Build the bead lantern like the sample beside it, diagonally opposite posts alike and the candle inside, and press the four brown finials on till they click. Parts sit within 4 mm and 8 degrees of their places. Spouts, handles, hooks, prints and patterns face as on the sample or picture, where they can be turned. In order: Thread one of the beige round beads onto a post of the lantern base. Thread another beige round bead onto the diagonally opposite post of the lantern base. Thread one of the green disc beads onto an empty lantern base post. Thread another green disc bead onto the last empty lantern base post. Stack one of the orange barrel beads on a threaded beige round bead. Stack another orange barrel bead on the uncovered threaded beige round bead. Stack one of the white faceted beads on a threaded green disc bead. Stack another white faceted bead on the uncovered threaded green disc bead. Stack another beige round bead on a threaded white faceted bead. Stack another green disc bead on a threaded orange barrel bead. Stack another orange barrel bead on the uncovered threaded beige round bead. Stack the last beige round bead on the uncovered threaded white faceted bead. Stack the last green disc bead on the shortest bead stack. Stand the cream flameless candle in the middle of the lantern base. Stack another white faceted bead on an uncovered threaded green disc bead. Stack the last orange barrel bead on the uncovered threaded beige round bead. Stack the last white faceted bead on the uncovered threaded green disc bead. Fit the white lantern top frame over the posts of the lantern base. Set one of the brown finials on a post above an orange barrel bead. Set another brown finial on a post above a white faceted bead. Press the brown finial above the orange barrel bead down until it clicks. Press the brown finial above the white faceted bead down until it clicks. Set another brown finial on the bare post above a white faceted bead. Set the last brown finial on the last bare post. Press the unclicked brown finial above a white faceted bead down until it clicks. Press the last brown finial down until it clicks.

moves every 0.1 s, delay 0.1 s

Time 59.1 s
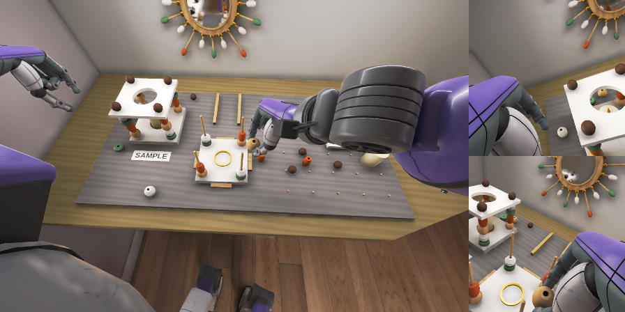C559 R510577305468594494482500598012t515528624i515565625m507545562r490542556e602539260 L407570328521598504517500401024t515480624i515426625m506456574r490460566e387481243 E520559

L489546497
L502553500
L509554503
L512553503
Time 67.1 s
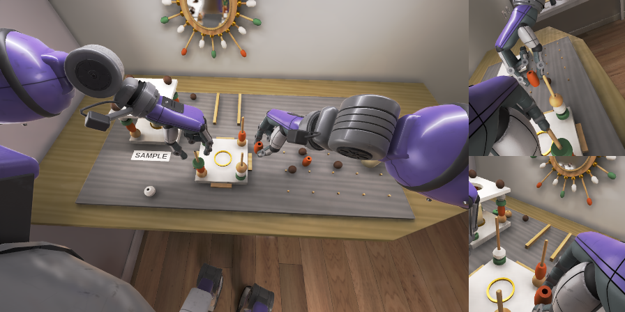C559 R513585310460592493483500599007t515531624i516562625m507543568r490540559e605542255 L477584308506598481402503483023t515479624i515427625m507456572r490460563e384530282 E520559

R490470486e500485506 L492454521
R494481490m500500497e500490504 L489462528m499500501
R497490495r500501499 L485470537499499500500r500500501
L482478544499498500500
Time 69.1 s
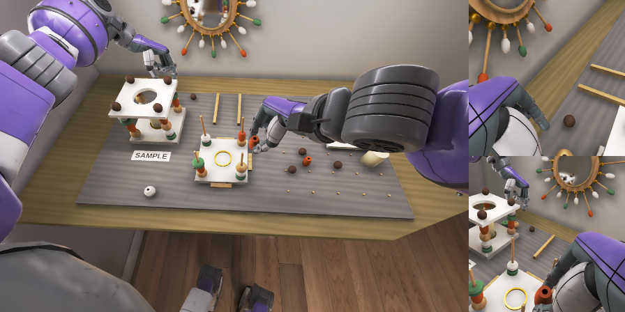C559 R510576305460592493483500599007t515531624i516562625m507544562r489542556e605537257 L444603383521590461436483425023t515479624i515426625m506457574r490460566e421545313 E520559

L499518501
L500505501
hold
hold
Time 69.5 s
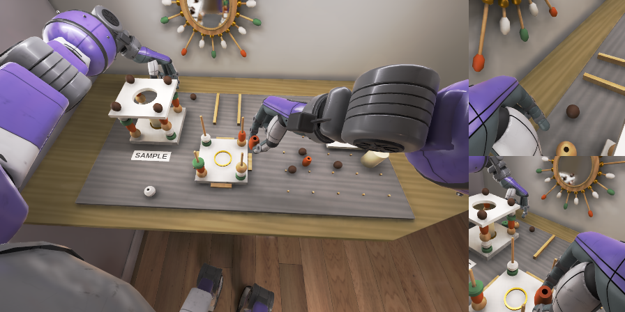C559 R510576305460592493483500599007t515531624i516562625m507544562r489542556e605537257 L444605384521590462436483425023t515479624i515426625m506457574r490460566e424546314 E520559

R493502499499500500500 L502507497
R486503497498500500500 L505514493500499500500
R485504497497500499500 L505518491
R488504498497500499500 L504516492t500498500i500503500
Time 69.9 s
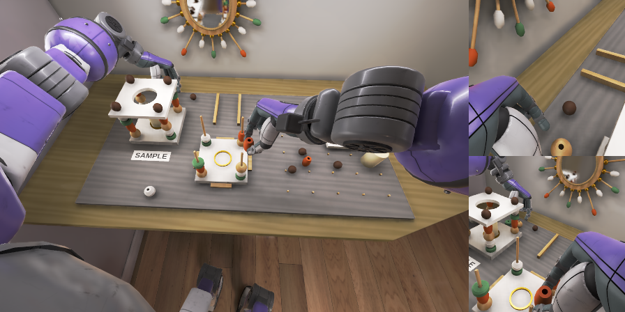C559 R506577304461591491483503598007t515531624i516562625m507544562r489542556e602538261 L445610381521590462437482424023t515479624i515426625m506457574r490460566e420550311 E520559

R494505499 L504511495t500496500i500505500
R498505500 L503507496i500505500
R500506500 Lt500496500i500506500
R500508500 Lt500497500i500506500
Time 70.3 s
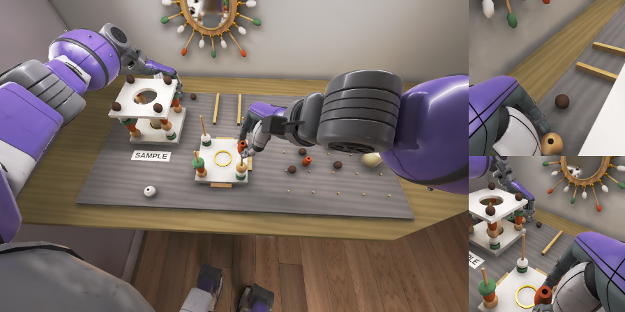C559 R504579304461592489483504598007t515531624i516562625m507544562r489542556e600540263 L446613380521590462437483424017t515475624i515431626m506457574r490460566e419552310 E520559

R500512500 Lt500497500i500506500
R500516500 Lt500497500i500506499
R500523500 Lt500499500i500504499
R500527500t501511497i501490497r500501500 Lt501493498i501509497m500500498r500500498
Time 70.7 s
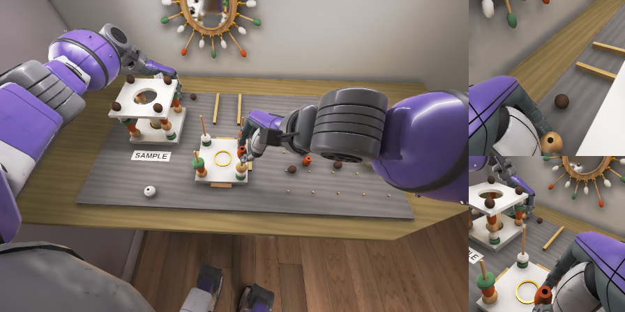C559 R504586304461591489483504598007t515531624i516562625m507544562r489542556e600544261 L446613380521590462437483424014t515474624i515435626m506457574r490460566e419552310 E520559

R500522500t500504499i500497499r500501500 L500499500t501490497i502510497m500500497r500500497
R501513500t500499500i500501500r500499500 L500494500t501493499i501505499m500500497e496494500
R501506500t500498500i500501500r500499500 L500482500500501500500m500500497r500500497e491490499
R500501500t500498500i500501500 L500469500m500500497r500500497e488487499
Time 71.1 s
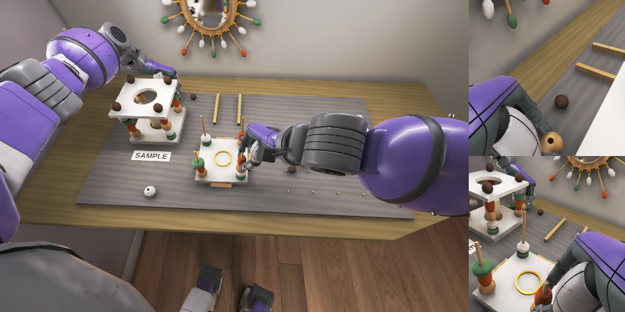C559 R505593304461591489483504598010t515529624i516564625m507544562r489542556e600548260 L446610380521590462437483425013t515474624i516435625m506457571r490460563e417550309 E520559

R500498500t500498500i500502500 L501458500500503500500m500500497e489484500
R503495501t500498500 L501449501500505500500i500507498m500500497r500500497e493480503
R514491502t500493500i500507500m500499504r500499503 L501446500500507500500i500506498m500500497e496478505
R526488504500501499500t500488500i500512500m500499506r500499505 L502446498500508499500m500500497r500499498
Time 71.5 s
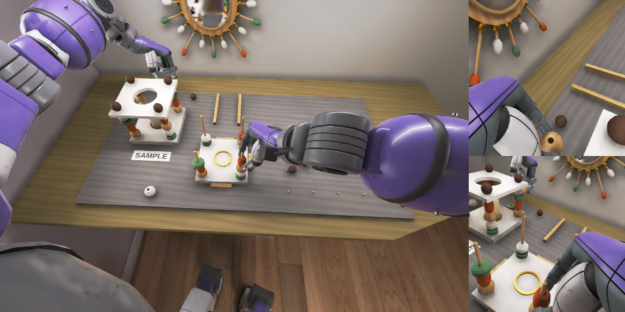C559 R507590304461592489483504598014t515526624i516567625m507544563r489542557e601546258 L447590379518590461432483429013t515474625i515436625m506457567r490459559e413542310 E520559

R540490505500504498500t500486500i500514500m500501507r500500506e523481476 L506450492500507499500m500499498
R550495506500507498500m500500506r501499506e525482468 L510459486500506500500t500493498i501507499m500499498r500499499
R555499506500509497500m500500506r501499505 L515468478500506500500t500491497i501508498r500499499
R556502506500510496500 L520478471499506500500t501490497i502510497m500499498r500499498
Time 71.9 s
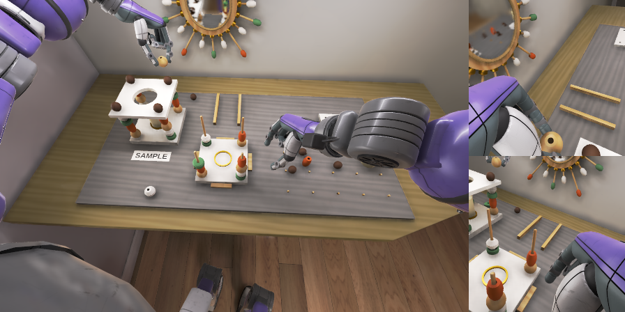C559 R527588307463593493492504600034t515513624i515580625m507544572r490540564e611539246 L450572374514590460425483436013t515473624i515435625m506456565r490458558e409536309 E520559

R556503507501511495500 L525488463499506500500t501489497i502512497
R555505507501511495500 L529496458499507499500t501487497i502513496r500499499
R554506506500510496500 L530504457499507499500
R555507506500510496500 L531509457500507499500
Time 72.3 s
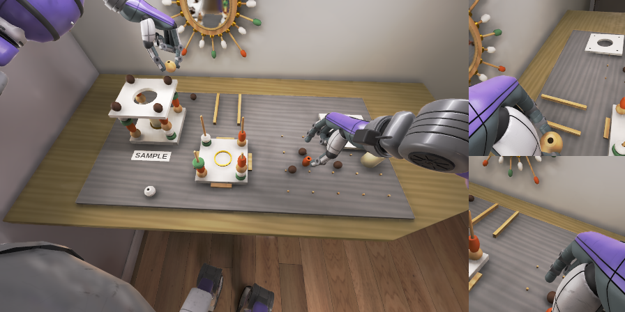C559 R551590310469595499508504600035t515513624i515581625m507544574r490540565e617536232 L462570357510590458419483443013t515473624i515436625m506455563r490457556e401537302 E520559

R555507506501510496500 L530514457500507500500
R556507506501510495500e505492479 L529516458499506500500r500500499
R555507506500510495500 L523513467499503499500
R554507507500510495500 L516509477499501499500
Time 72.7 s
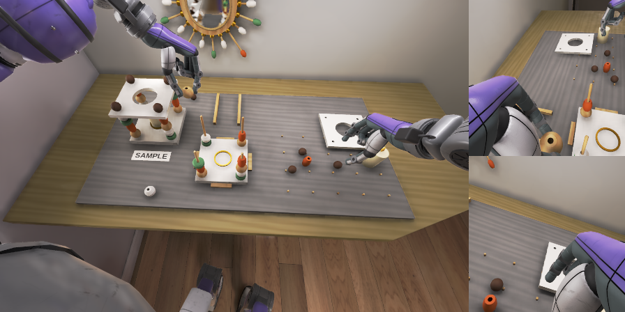C559 R575593313475597504522502597035t515512624i515581625m507544574r490540565e620534223 L473575340507590457415483450013t515473624i515436625m506455563r490457556e397539298 E520559

R555508507501510496500 L509505487
R552507506501508497500 Lt501491498i501508498m500500499
R544505505500505498500 Lt501494499i501504499r500500501
R532503504500503499500 Lm500500501
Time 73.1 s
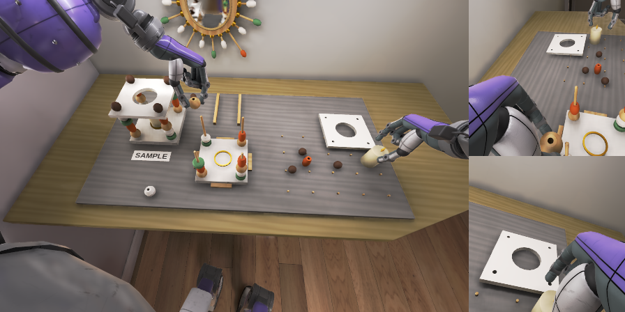C559 R597596315479598507533501594035t515512624i515581625m507544574r490540565e620533218 L476577336507590457415483450013t515474624i515436625m506455562r490457555e397539297 E520559

R517501502 Lr500501502
Lm500501502
hold
hold
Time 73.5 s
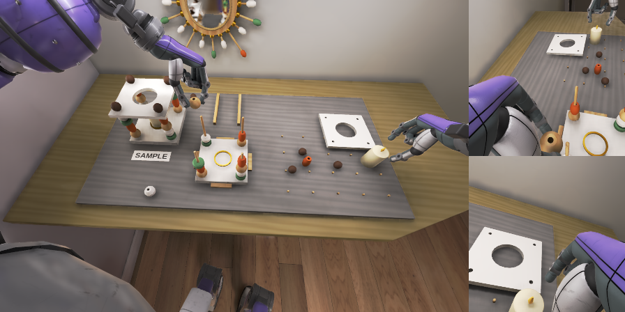C559 R601596316480598507534500594035t515512624i515581625m507544574r490540565e620533218 L476577337507590457415483450013t515473624i516435625m506456564r490458557e397539297 E520559

L504502495500500501500
L508504489499500502500
L509504488499500503500e501498502
L507504491
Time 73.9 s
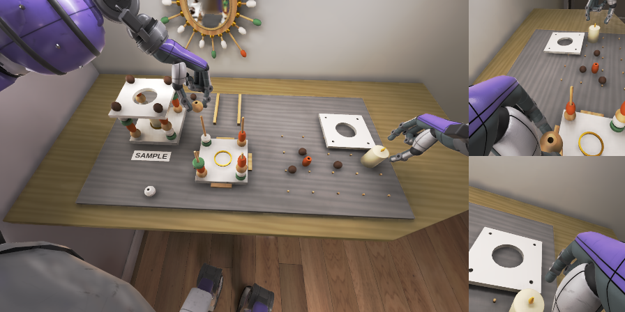C559 R601596316480598507534500594035t515512624i515581625m507544574r490540565e620533218 L478578333505590456415480451013t515473624i516435625m506456564r490458557e397539298 E520559

L503504496499500501500
R500500501 L501505498
L500506500
L500508500
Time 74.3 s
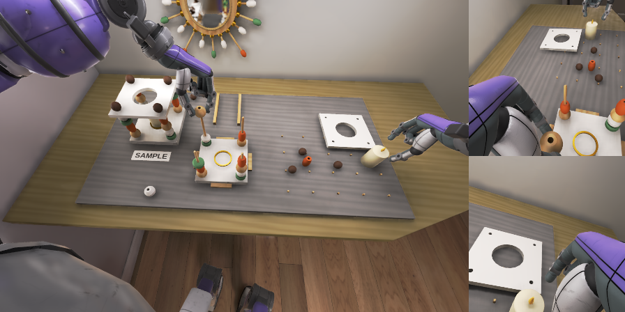C559 R601596316480598507535500594035t515512624i515581625m507544574r490540565e620533218 L479580332504589455416479451013t515473624i516435625m506456564r490458557e397540298 E520559

L500511500
L500515500
L500524500
L500533500
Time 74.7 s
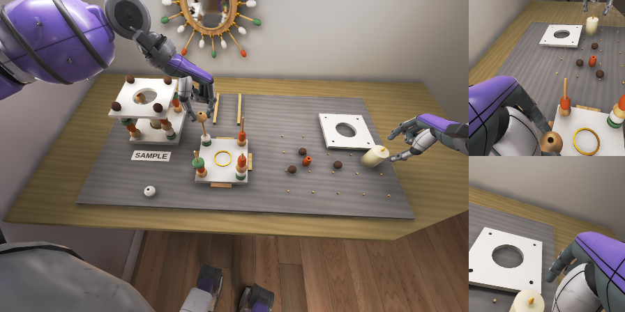C559 R601596316480598507535500594035t515512624i515581625m507544574r490540565e620533218 L479587332504589455416479451013t515473624i516435625m506456564r490458557e397542298 E520559

L500533500
L500527500t500496499i500504499m500500501
L500519500t500499500i500502500m500500501
L500511500t500501500i500499500m500500499
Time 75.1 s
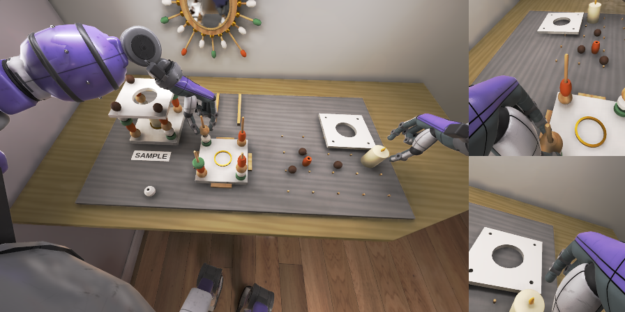C559 R601596316480598507535500594035t515512624i515581625m507544574r490540565e620533218 L479598332504589455416479451013t515474624i515435625m506456565r490458557e398546297 E520559

Lt500501500i500499500m500500499
L500501500t500502500i500498500
Lt500503500i500497500
Lt500505500i500494500m500500502r500500501
Lm500501506r500501505
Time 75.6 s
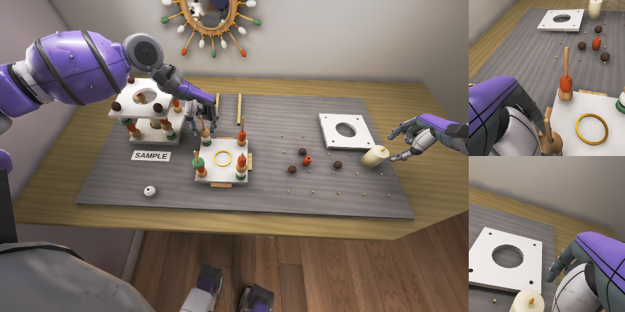C559 R601596316480598507535500594035t515512624i515581625m507544574r490540565e620533218 L479600332504589455416479451018t515476624i515432626m507456564r490458557e398546297 E520559

Li500496500m500501507r500501505
L500499500m500500506r500501505
L499497501m500500504r500501504
L499491505m500500503r500501503
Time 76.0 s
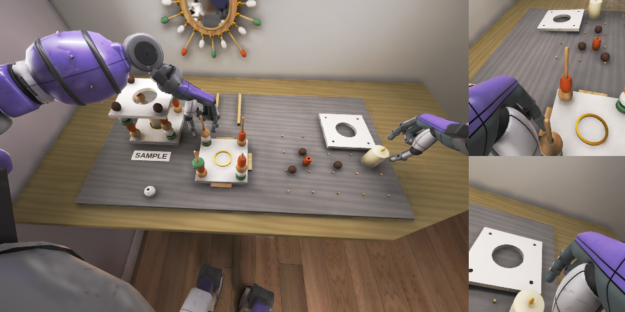C559 R601596316480598507535500594035t515512624i515581625m507544574r490540565e620533218 L479599332504589455416479451023t514480624i515427626m507457571r490459563e398546297 E520559

L499482510m500500502
L499471515501501500500r500500501
L497460521503502499500
L494457526504503499500
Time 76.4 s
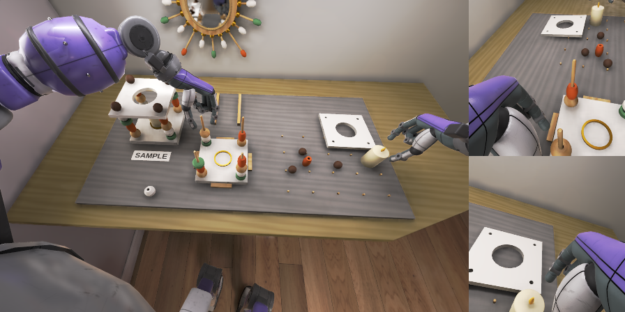C559 R601596316480598507535500594035t515512624i515581625m507544574r490540565e620533218 L478590337504590456415480451023t514480624i515426626m507457574r490460566e400543299 E520559

L488458530504503499500e507486511
L481465533505504498500
L474474536505504498500
L468483538505503498500
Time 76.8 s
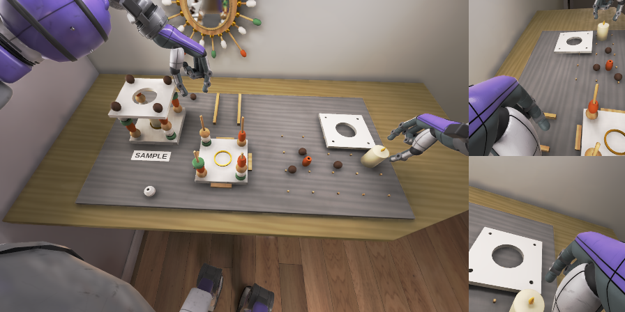C559 R601596316480598507535500594035t515512624i515581625m507544574r490540565e620533218 L472573350504593462412485454023t514480624i515426626m507457574r490460566e403539304 E520559

L464494537505503498500
L460502535505504499500
L459509533505504499500
L459515532505503499500
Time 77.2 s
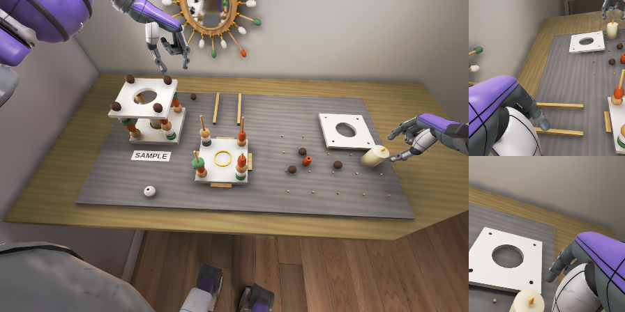C559 R601596316480598507535500594035t515512624i515581625m507544574r490540565e620533218 L456571366505595468410491458023t514480624i515426626m507457574r490460566e407538307 E520559

L461521531506503499500
L464528526506504499500
L470535520505504499500
L476542513505503499500
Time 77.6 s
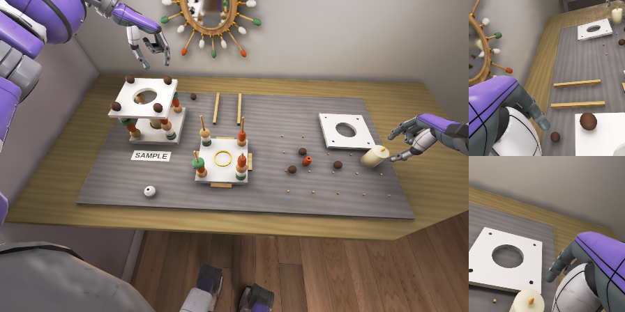C559 R601596316480598507535500594035t515512624i515581625m507544574r490540565e620533218 L440581378507597475407497462023t514480624i515426626m507457574r490460566e416538312 E520559

L485548506504503499500
L492549500503502500500
L498540497
L500527496502500501500
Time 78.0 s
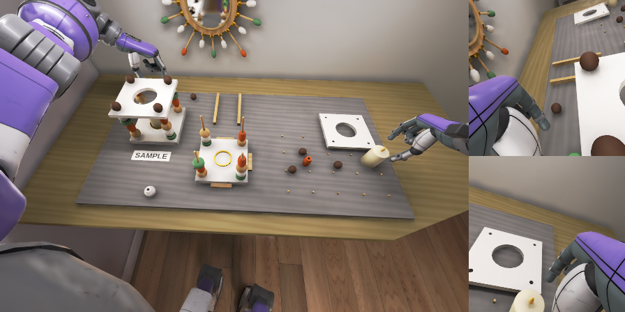C559 R601596316480598507535500594035t515512624i515581625m507544574r490540565e620533218 L435600380508598479406500466023t514480624i515426626m507457574r490460566e425542316 E520559

L500513498
hold
hold
hold
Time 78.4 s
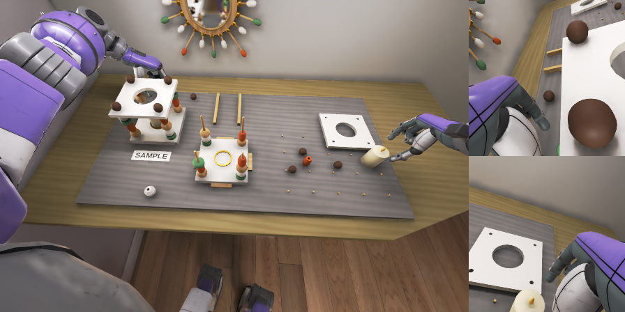C559 R601596316480598507535500594035t515512624i515581625m507544574r490540565e620533218 L435605379507598481406500466023t515480624i515426626m507457574r490460566e423545314 E520559

L501508498
L502515495499501500500
L503518494
L503517495500500500500t501497500i500503500
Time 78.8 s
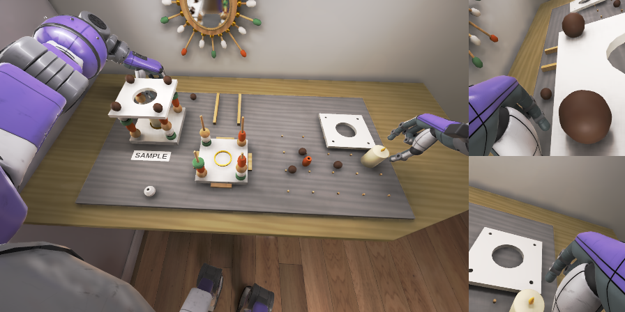C559 R601596316480598507535500594035t515512624i515581625m507544574r490540565e620533218 L436610378507598480406500466023t515480624i515426626m507457574r490460566e424547314 E520559

L501513496t501495500i500505500
L500507498i500505500
L500503499t500496500i500506500
Lt500496500i500506500
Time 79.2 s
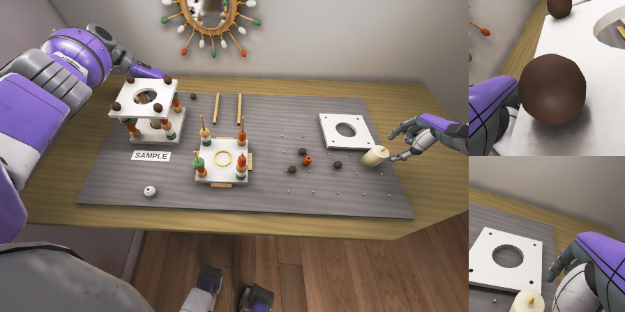C559 R601596316480598507535500594035t515512624i515581625m507544574r490540565e620533218 L436614377507598480406500466017t515476624i515431626m507457574r490460566e423550312 E520559

Li500506500
Lt500501500i500502499
Lt500496499i501507498
Lt501490497i502512496m500500497r500500497
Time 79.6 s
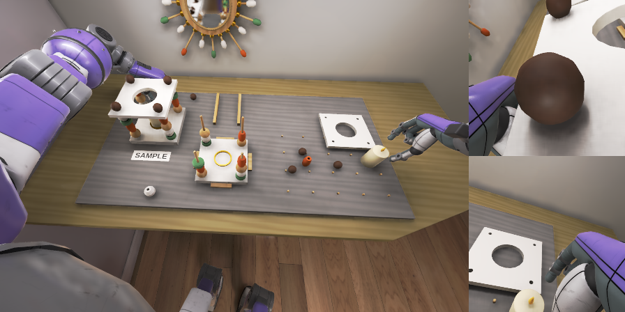C559 R601596316480598507535500594035t515512624i515581625m507544574r490540565e620533218 L436614377507598480406500466015t515475624i515434626m507457574r490460566e422550312 E520559

L500498500t501485496i502514496
L500494501m500500497r500500497
L499483503m500500497r500500497
L498470506t501489497i501511497m500500497
